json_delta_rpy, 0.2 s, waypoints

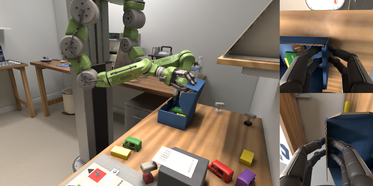R 559 -19 985, 98 2 -18, -18 0 -98, 0, tips 18 -6 146, 18 6 146, -18 6 146, -18 -6 145. L 467 110 826, 0 -14 -99, 0 99 -14, 3, tips 18 9 145, 18 -10 146, -18 -9 146, -18 10 146. Base. Camera 731 -765 1199, -49 80 -34, 85 53 3

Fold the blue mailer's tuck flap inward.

{"right": {"position": {"x": -11.2, "y": 0.2, "z": 5.5}, "rotation": {"roll": -0.4, "pitch": 6.9, "yaw": 0.5}, "grip": 0.01, "thumb": {"thumb_x": 0.1, "thumb_y": 21.3, "thumb_z": -11.9}, "index": {"index_x": 0.0, "index_y": -29.6, "index_z": -19.3}, "middle": {"middle_x": 0.0, "middle_y": -29.2, "middle_z": -19.0}, "ring": {"ring_x": 0.0, "ring_y": 28.3, "ring_z": -17.8}}, "left": {"position": {"x": 0.4, "y": 0.3, "z": 0.0}, "rotation": {"roll": -0.2, "pitch": -0.6, "yaw": 0.3}, "grip": 0.00, "thumb": {"thumb_x": 0.0, "thumb_y": -23.1, "thumb_z": -13.1}, "index": {"index_x": 0.0, "index_y": 36.9, "index_z": -25.9}, "middle": {"middle_x": 0.5, "middle_y": 34.4, "middle_z": -23.6}, "ring": {"ring_x": 0.0, "ring_y": -36.1, "ring_z": -23.1}}, "base": {"forward": -0.1, "left": -0.2, "turn_left": 0.0}}
